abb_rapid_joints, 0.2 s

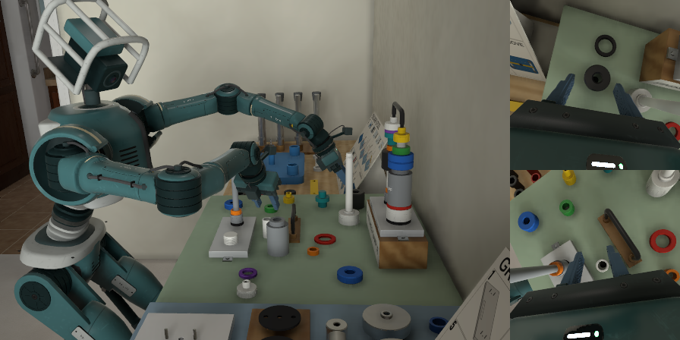R joints 88 29 -90 105 -96 55 7, 466 32 89, 20 53 -83, 94 -35 0, 43. L joints 101 29 -117 64 -93 48 41, 701 233 79, 54 0 -84, 0 -100 0, 72. Torso joints 284. Base. Camera 577 -1297 596, -10 95 -29, 99 9 -5
T_ROB_R: MoveAbsJ [87.5,29.4,-90.4,104.7,-96.3,54.8,7.3], vmax, fine, tool0;
T_ROB_R: g_MoveTo 42.9;
T_ROB_L: MoveAbsJ [101.0,29.0,-117.0,63.9,-92.8,48.3,40.7], vmax, fine, tool0;
T_ROB_L: g_MoveTo 71.9;
Set_torso [284.1];
Set_base [0.0,0.0,0.0];

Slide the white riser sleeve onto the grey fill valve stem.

T_ROB_R: MoveAbsJ [88.3,33.4,-92.2,114.9,-112.7,56.9,36.3], vmax, fine, tool0;
T_ROB_L: MoveAbsJ [101.0,29.0,-117.0,63.8,-92.7,48.3,40.6], vmax, fine, tool0;
Set_base [-0.2,0.2,0.0];
